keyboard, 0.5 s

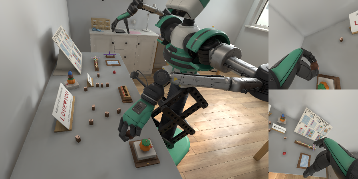R -76 245 1181, -1 100 0, -100 -1 -1, 96, tips 15 -12 123, 21 106 124, 4 106 125, -13 107 122, -28 104 102. L 26 415 362, -1 100 0, 70 1 72, 25, tips 16 -25 124, 24 -64 125, 6 -66 125, -10 -43 56, -22 -42 51. Base. Camera 550, 6 54 84, 99 -10 0

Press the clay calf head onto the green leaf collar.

L> d27 r2 w11 k1 e20 x15
